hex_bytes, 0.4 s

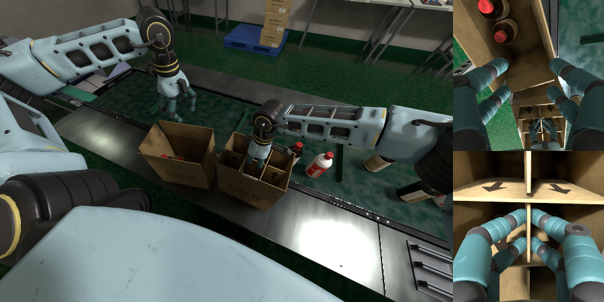R 107 490 279, -1 100 -3, -42 -3 -91, 0, tips 19 -7 131, 19 6 131, -19 6 131, -19 -7 130. L -150 343 388, 0 100 0, 54 0 84, 44, tips 19 30 131, 19 -30 131, -19 -30 131, -19 30 131. Base. Head 25 56. Camera 1484, 0 83 56, 100 0 0

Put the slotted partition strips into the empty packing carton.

8047ECB4E800800800FFF8008008008008008008008008008008008008008008008008008009C9800800800800800800800800800800800800800800800800800
